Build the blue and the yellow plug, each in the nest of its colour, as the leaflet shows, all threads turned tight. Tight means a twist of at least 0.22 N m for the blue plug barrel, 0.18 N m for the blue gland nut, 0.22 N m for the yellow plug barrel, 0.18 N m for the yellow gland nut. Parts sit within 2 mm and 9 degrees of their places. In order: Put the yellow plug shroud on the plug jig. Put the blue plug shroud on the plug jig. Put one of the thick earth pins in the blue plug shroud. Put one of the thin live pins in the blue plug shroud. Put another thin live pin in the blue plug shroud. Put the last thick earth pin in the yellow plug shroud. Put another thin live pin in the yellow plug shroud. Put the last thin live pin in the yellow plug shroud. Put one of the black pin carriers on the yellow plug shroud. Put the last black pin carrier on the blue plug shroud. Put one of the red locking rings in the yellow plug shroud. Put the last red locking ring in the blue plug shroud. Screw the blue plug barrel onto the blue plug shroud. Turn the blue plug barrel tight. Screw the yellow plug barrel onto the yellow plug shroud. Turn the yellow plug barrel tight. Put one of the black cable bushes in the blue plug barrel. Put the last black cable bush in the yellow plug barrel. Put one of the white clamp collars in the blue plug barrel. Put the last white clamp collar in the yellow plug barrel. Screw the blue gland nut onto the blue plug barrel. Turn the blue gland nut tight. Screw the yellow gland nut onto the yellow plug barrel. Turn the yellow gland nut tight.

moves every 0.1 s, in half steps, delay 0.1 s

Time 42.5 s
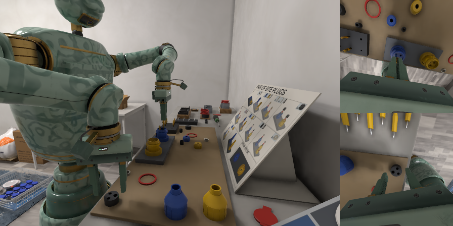C513 R467568337501600500401501484049e417492288 L495550426500600500482500402005e498470495

L500530500
L499530502
L497524501
L498516499
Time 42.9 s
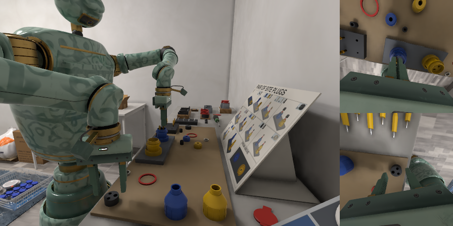C513 R468568337501600500401501484049e417492288 L495556426500600500482500402005e499474494

L500510500
hold
hold
L499500502500500500510
L499500502500500500509
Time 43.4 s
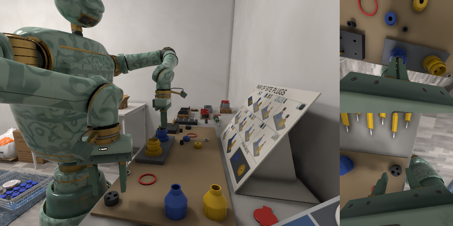C513 R467568337501600500401501484049e417491288 L495558426500600500482500402005e499476494

hold
L500500500
L500496500
L501476503
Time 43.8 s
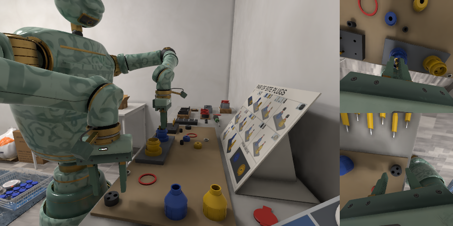C513 R467568337501600500401501484049e417492288 L495558426500600500482500402014e499476494

L502454513
L509448542
L518454574500500500503
L528472604
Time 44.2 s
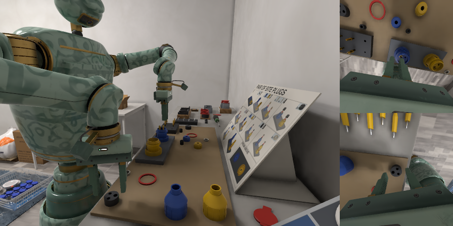C513 R467568337501600500401501484049e417491288 L497549432500600500482500402014e497471499

L534494623
L533524627
L532548622
L524556594
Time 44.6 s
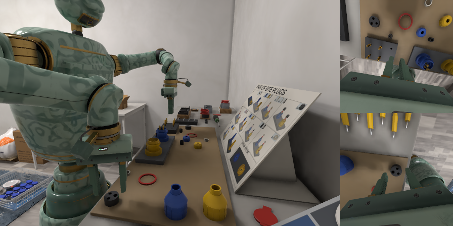C513 R467568337501600500401501484049e417492288 L504550457500600499482499402017e488473523

L516548562
L508528530
hold
hold
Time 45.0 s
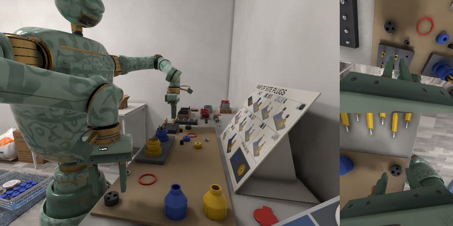C513 R467568337501600500401501484049e417492288 L507558469500600499482499402017e482480534

hold
hold
L499516502
L497530501
L498528499
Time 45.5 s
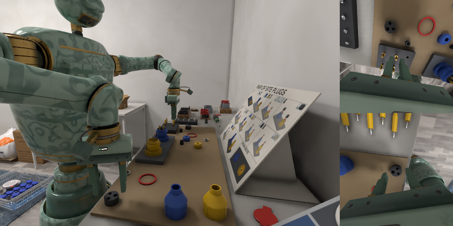C513 R467568337501600500401501484049e417491288 L507560469500600500482500402017e483481534

L500516500
hold
L500500500500502500483
hold
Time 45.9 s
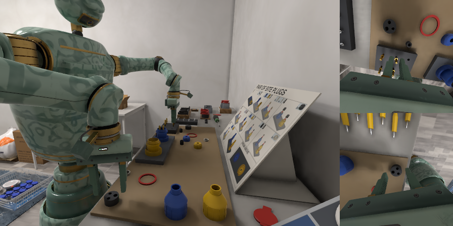C513 R467568337501600500401501484049e417492288 L507564469500600500482500402017e483483533

hold
hold
L497496501
L497482501
L500460500
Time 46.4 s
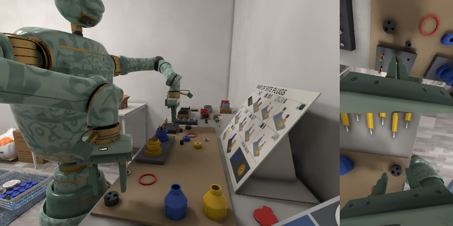C513 R468568337501600500401501484049e417492288 L507563469500600500481500402005e483483533

L498432499
L497410494500502500500
L491410472502514501500
L484422447502530501500
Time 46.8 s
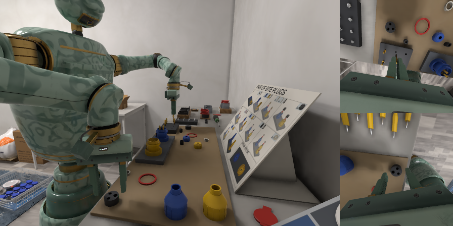C513 R467568337501600500401501484049e417492288 L507550468500600499480499402005e481477534

L478452418502548501500
L472480396500560500500
L468496387500564500500
L467500384497568501500
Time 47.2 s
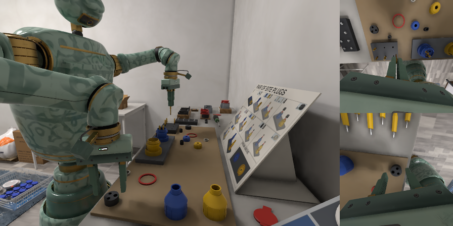C513 R467568337501600500401501484049e417492288 L502539452500600501450501413005e488469522

L468500387497566501500
L472502396498560499500
L478514421498546499500
L485526450497530501500
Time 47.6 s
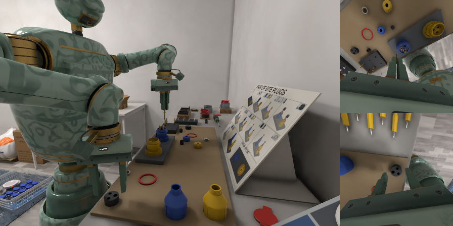C513 R468568337501600500401501484049e417491288 L495539428500600501415500447005e497470499

L493534475497516501500
L499534493
L500522500
L499506502
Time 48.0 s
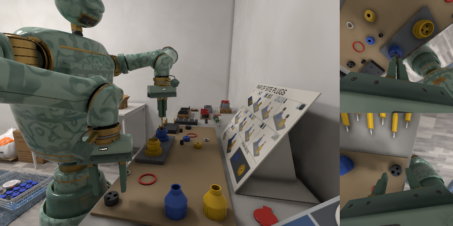C513 R468568337501600500401501484049e417492288 L493546421499600500409499459005e500475492

hold
hold
L499506502
L499514502
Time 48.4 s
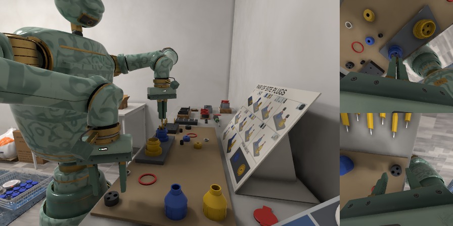C513 R467568337501600500401501484049e417491288 L493546421499600500409499459005e500476492

L499518502
L500518500
L498524499
L498530499
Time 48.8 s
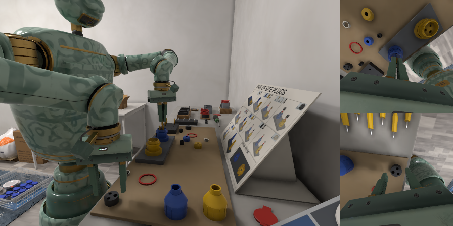C513 R467568337501600500401501484049e417492288 L493550421499600500409499459005e500478492

L500530500
L499524502
L499516502
L499510502
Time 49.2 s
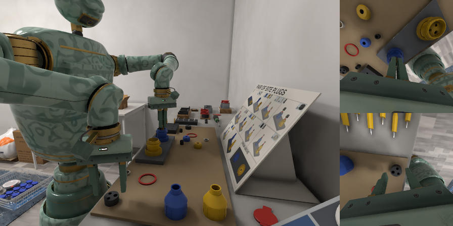C513 R468568337501600500401501484049e417492288 L493556421499600500409499459005e501483492

L500504500501498498500
hold
L500500500500500500500
hold
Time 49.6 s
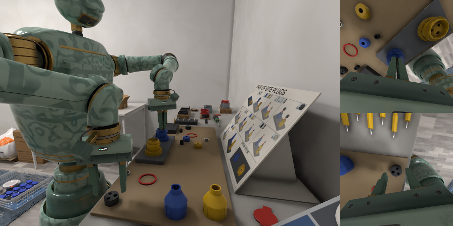C513 R467568337501600500401501484049e417491288 L493558421500600500409500458005e501483491

hold
L499500502500500500510
L499500502500500500509
hold
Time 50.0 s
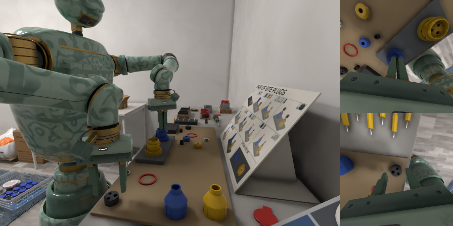C513 R467568337501600500401501484049e417492288 L493558421500600500409500459013e501483492

L498500499
L498496499
L499480502
L499460506500496500500
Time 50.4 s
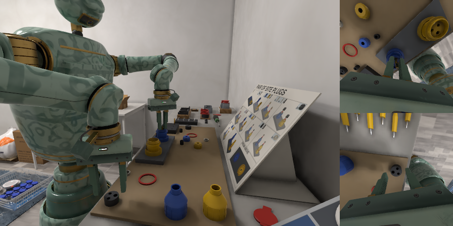C513 R468568337501600500401501484049e417492288 L493557421500600500409500459014e501483491

L500438528500484500500
L502428554500470500503
L503448584500454500500
L503476608500440500500
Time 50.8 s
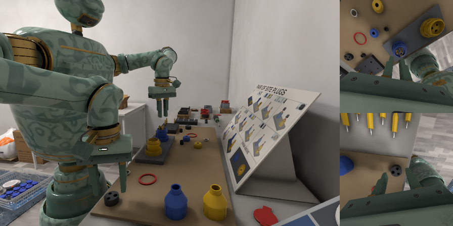C513 R467568337501600500401501484049e417491288 L494544429500600500417500445017e498474498

L503500619502434501500
L503518624502432501500
L505546620500432500500
L504568610500438500503
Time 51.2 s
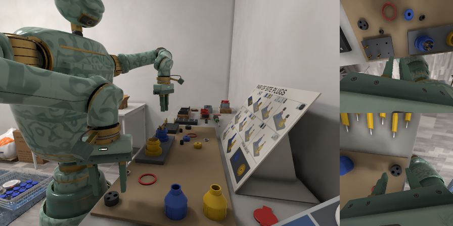C513 R467568337501600500401501484049e417492288 L495546455500600500452500412017e489471522

L502564586502454501500
L500544553502470501500
L500522525
L500508509
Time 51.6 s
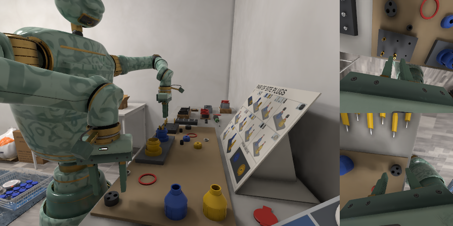C513 R467568337501600500401501484049e417492288 L496558470500600500481500402020e479480537

hold
hold
L498498499500498500500
hold
hold
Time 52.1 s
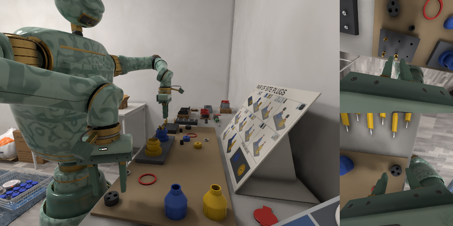C513 R467568337501600500401501484049e417492288 L496558471500600500482500402020e479480538

L500516500
L502532501
L502528501
L500516500
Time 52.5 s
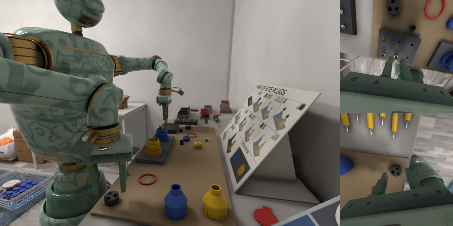C513 R467568337501600500401501484049e417492288 L496561471500600500482500402020e479482538

hold
L497502501501500498480
L500500500
hold
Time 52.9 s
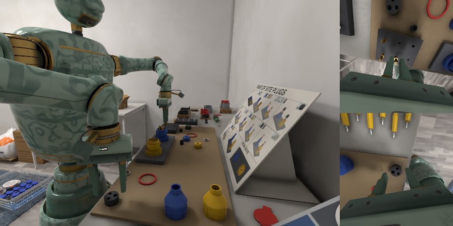C513 R467568337501600500401501484049e417491288 L496564471500600500482500402007e480483537

hold
L499498502
L499484502
L498468499
L498442496
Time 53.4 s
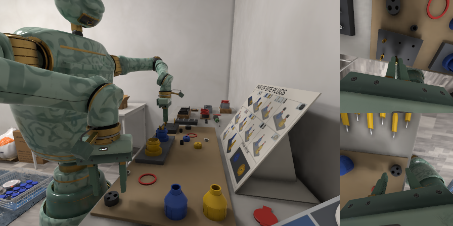C513 R468568337501600500401501484049e417492288 L496562471500600500482500402007e479483537

L499420490
L494408469
L489408446
L488408420
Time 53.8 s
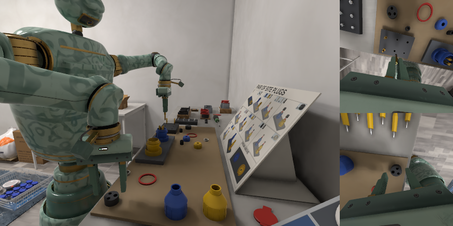C513 R467568337501600500401501484049e417492288 L495547468501600500482500402007e479474537

L486414403
L483434396499502502500
L482454393
L484478394
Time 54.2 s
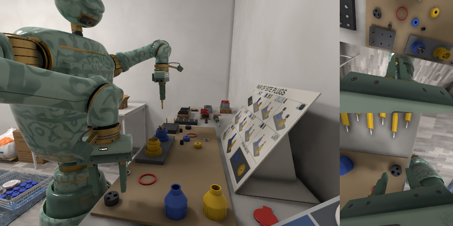C513 R467568337501600500401501484049e417491288 L493529448500600501481501402007e486459519

L484494394
L485504393
L485512393
L485532393
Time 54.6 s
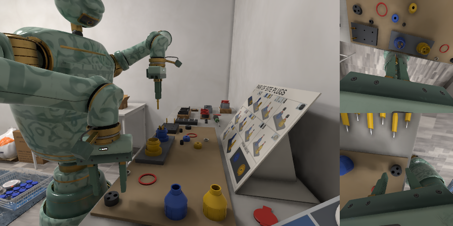C513 R468568337501600500401501484049e417492288 L489527425500600501481501402007e492453495

L486554395
L487572401
L489578411
L491564435
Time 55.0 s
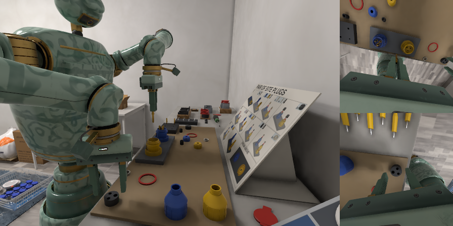C513 R467568337501600500401501484049e417491288 L486537403499600501481501402007e494459471

L495542460
L498520483
hold
L502502501
